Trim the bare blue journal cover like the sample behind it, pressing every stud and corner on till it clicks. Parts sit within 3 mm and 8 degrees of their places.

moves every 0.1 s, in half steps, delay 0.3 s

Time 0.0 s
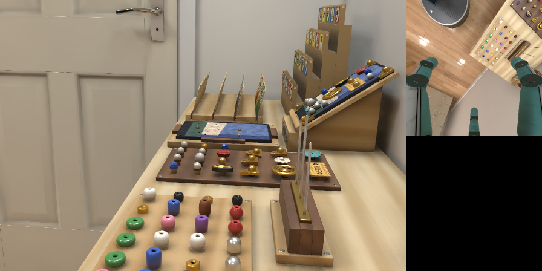C516 R476480336500600500600500501148t500416653i573542653m427542653e438402365

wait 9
R499502499
R498520490499492499500t500506500i495497500m505497500
R497542480498484496500t500512500i490494500m510494500e490560499
R487566471498476496500t500511500i490494500m510494500e473604502
R475582465497470497500t500508500i491495500m509495500e459616505
R457586473499468499500t500506500i491495500m509495500e449624510
R444578483500468503500t500505500i491495500m509495500
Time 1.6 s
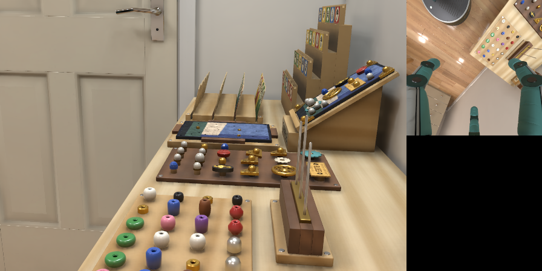C516 R476484334501600500600499507139t500423653i567539653m433539653e436408365

R430576492500468503500t500506500i491495500m509495500
R415580499500464503500t500507500i491495500m509495500
R401580505500458503500t500508500i490494500m510494500
R394572510499456501500t500508500i490494500m510494500
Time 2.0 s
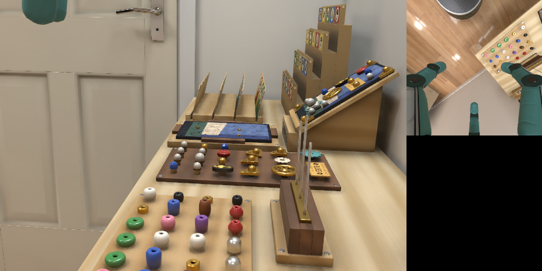C516 R467502328502600500596499530114t500433653i555532653m445532653e426432366

R389564518500452500500t500508500i490494498m510494498
R387554528500450500500t500508499i490494492m510494492
R385546537499450499500t500508500i490494488m510494488
R384538544499450499500t500510498i490494487m510494487
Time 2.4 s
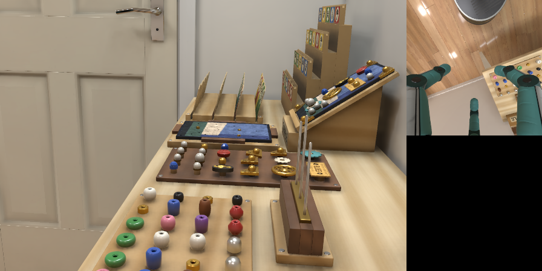C516 R447518329500600500583500556090t500442653i544525653m456525653e406458375

R384528552499458501500t500512492i490494491m510494491
R384520558499478501500t500512489i491495496m509495496
R392512558t500512487i492495499m508495499
R409506552t500511491i495497499m505497499
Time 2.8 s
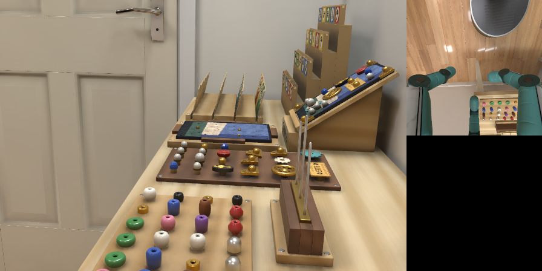C516 R422529336501600500556499583061t500453652i530517641m470517641e379473390

R429502543t500508495i495497499m505497499
R450502532t500506499i495497500m505497500
R468500522t500505500i496498500m504498500
R480500512t500504500
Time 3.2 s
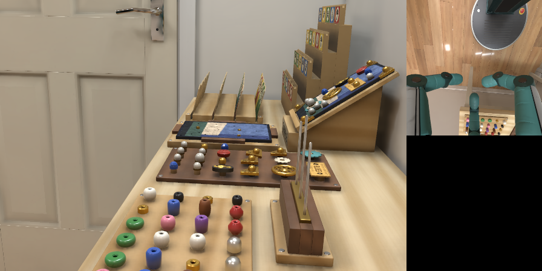C516 R400531348500600500548500588035t500470638i520512637m480512637e358476407

R489500506t500506500
Rt500505500
Rt500501499i498499499m502499499
Rt500504497i493496495m507496495
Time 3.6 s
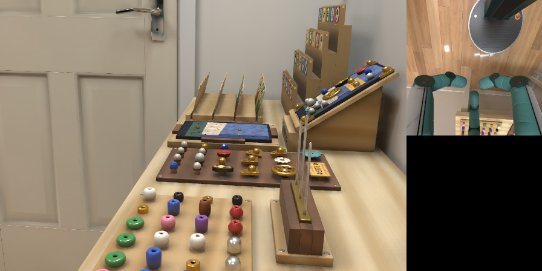C516 R391531354500600500548500588023t500477636i516509637m484509637e350474413

Rt500502500i501500500m499500500
hold
hold
B503500503
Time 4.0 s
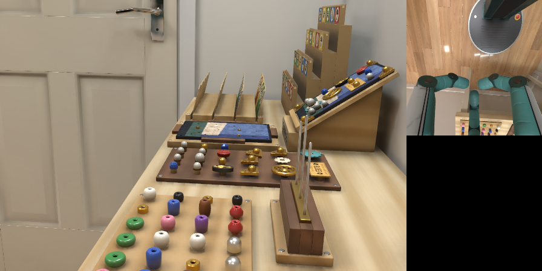C516 R391531354500600500548500588016t500481635i513507635m487507635e350474414

B512500514
B525501531
R507500501 B538502547
B549503559
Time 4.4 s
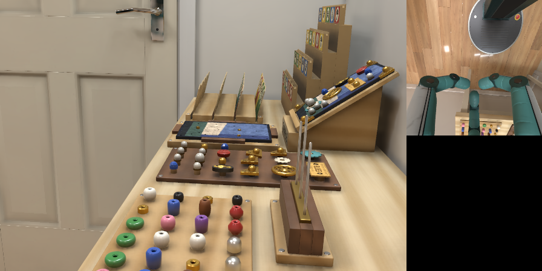C516 R391531354500600500548500588019t500483636i515509636m485509636e350474413

B556503565
B558503568
R500500503 B556503568
B551503563
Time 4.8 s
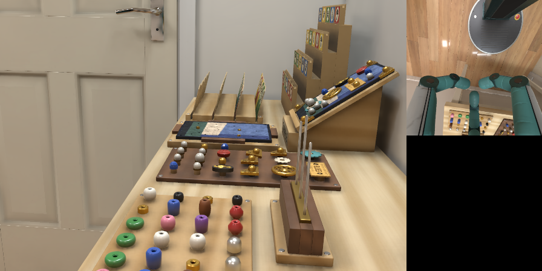C516 R411531362500600500536500593019t500483636i515509636m485509636e364474416

B542502551
B530501535
B516501519
R493498496 B508501507
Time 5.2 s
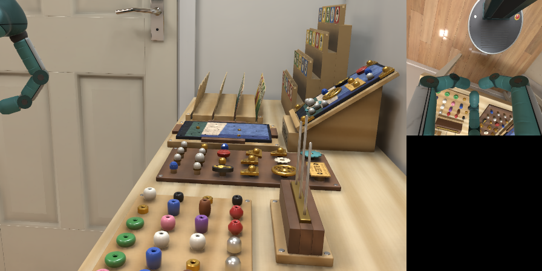C516 R443531379500600500517500599019t500483636i515509636m485509636e385474422

R491498495 B512501501
B525501502
B539501504
B549501505
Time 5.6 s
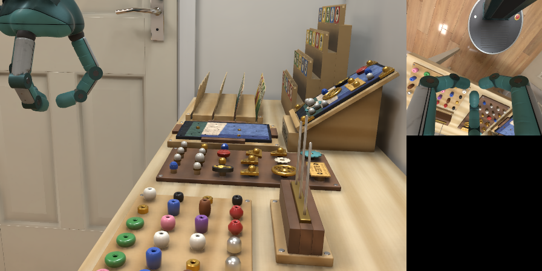C516 R454531388500600499510501599019t500483636i515509636m485509636e392474426

B557501506
B562501507
B563501508
B561501508
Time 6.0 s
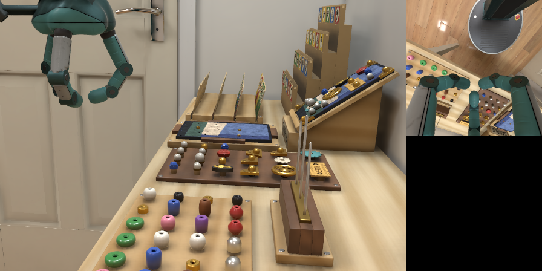C516 R466531394500600500508500600019t500483636i515509636m485509636e405474432

B556500507
B548500505
B537500505
B525500504
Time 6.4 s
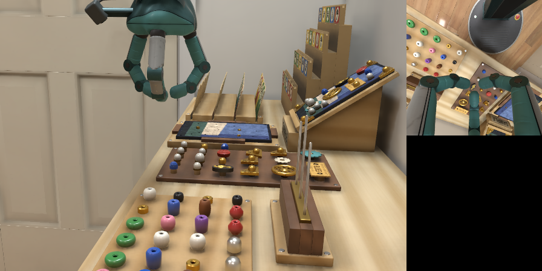C516 R492531407500600500506500600019t500483636i515509636m485509636e429474444

B512500502
hold
hold
hold
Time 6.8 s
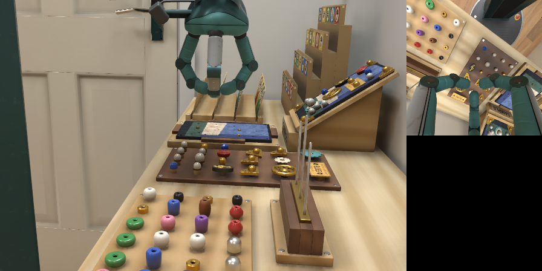C516 R508532416499600499505501600019t500483636i515509636m485509636e444474451

hold
hold
hold
hold
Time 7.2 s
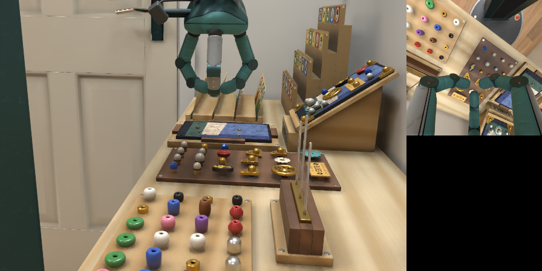C516 R507531416500600500505500600019t500483636i515509636m485509636e445474451

hold
R492522500500502500500
R486546500
R480566500500504500500
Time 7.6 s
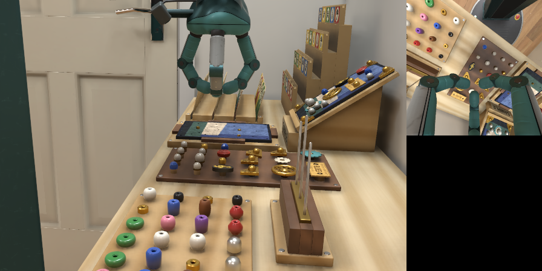C516 R508531416500600500504500600019t500483636i515509636m485509636e445474451

R477578501
R479574502500502500500
R483562500500502500500
R490544499
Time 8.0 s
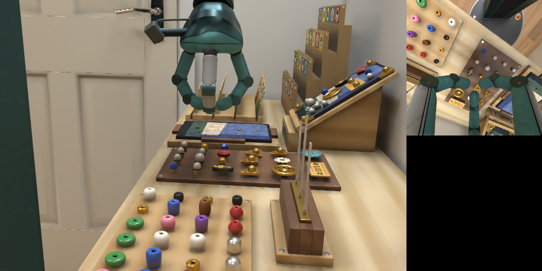C516 R505540416500600500506500600019t500483636i515509636m485509636e443474452

R494530500
R499518501
R500510500
hold
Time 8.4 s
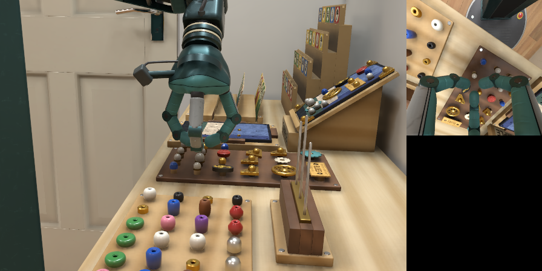C516 R501554416500600500507500600019t500483636i515509636m485509636e443474452

hold
hold
hold
hold
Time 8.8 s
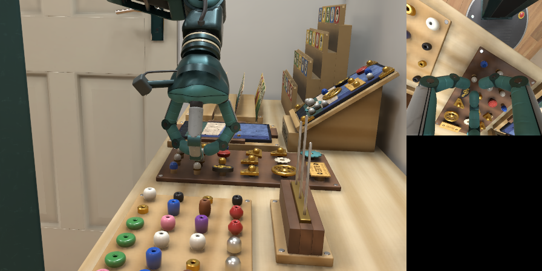C516 R501556416500600500507500600019t500483636i515509636m485509636e444474452

R499512501500502500500
R497522500
R499524499501500499500
R499520499
R500514500
R500508500
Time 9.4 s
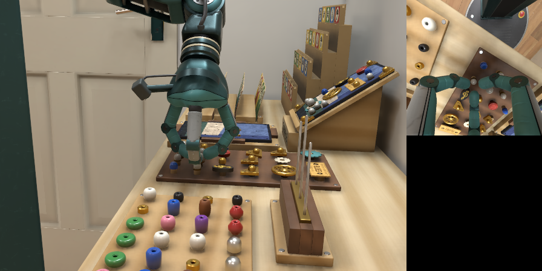C516 R501559416500600500508500600019t500483636i515509636m485509636e445474452

R500504500
hold
hold
Rt500505500i496498500m504498500
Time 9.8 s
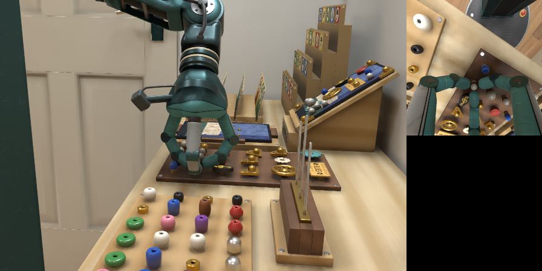C516 R501562416500600501508499600019t500483636i515509636m485509636e446474452

hold
Rt500504500i496498500m504498500
Rt500504500i496498500m504498500
Rt500502500i496498500m504498500
Rt500500499i499499499m501499499
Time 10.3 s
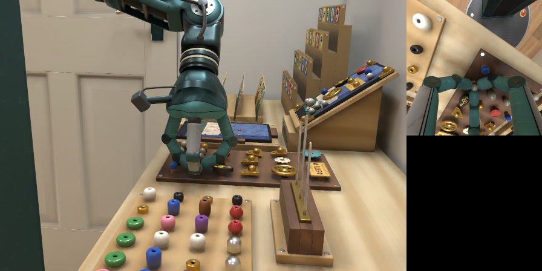C516 R501562416500600500508499600012t500487636i513507636m487507636e446474452

Rt500502497i496498496m503498496
Rm504498496
hold
Rt500502499i497498498m503498498
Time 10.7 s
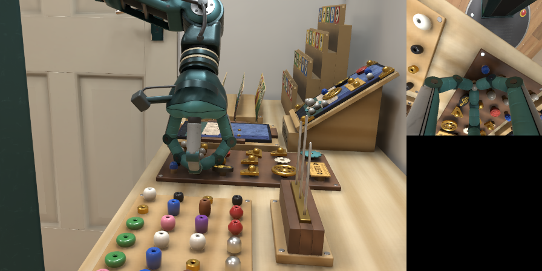C516 R501562416500600501508499600009t500488636i511506637m489506637e446474452

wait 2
R500496500
R500490500
R500486500
R500482503
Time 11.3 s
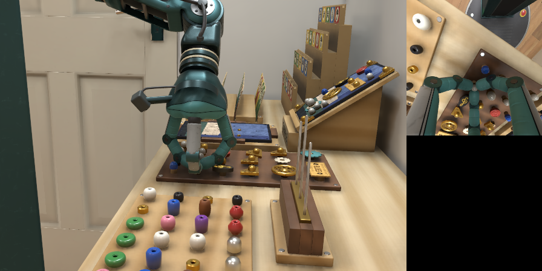C516 R501562416500600501508499600008t500488636i511506636m489506636e446474452

R500472520500502500500
R501466542500504500500
R503468569500504500500
R503476589500504500500
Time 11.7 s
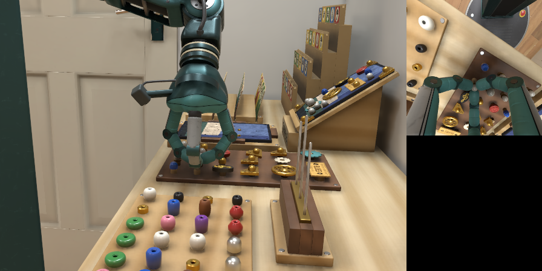C516 R501559416500600500508500600008t500488636i511506636m489506636e445474452

R504486600501504501500
R505494605501506501500
R505502607
R504510603503504500500
